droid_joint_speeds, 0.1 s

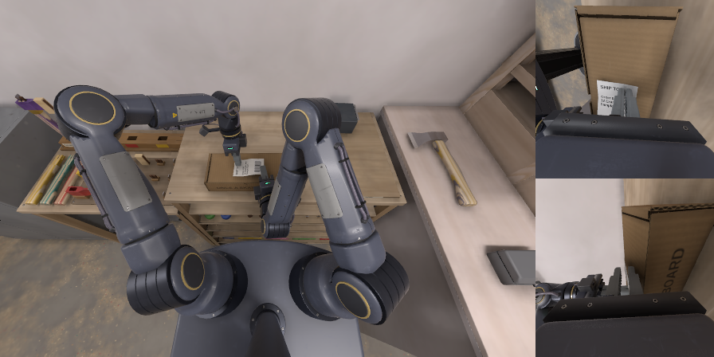R joints -32 71 9 133 30 -100 74, 422 24 88, 96 19 -19, -19 -4 -98, 12. L joints 13 50 35 89 141 -73 -50, 464 120 84, -24 -7 -97, 97 0 -24, 2. Torso joints 576. Base. Head 1 60. Camera 39 2 693, 50 1 -86, 2 -100 0

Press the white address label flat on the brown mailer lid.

[0.00, 0.00, 0.00, 0.00, 0.00, 0.00, 0.00, 0.89, 0.00, 0.00, 0.00, 0.00, 0.00, 0.00, 0.00, 0.94, 0.000, 0.000, 0.000, 0.00, 0.00, 0.00]
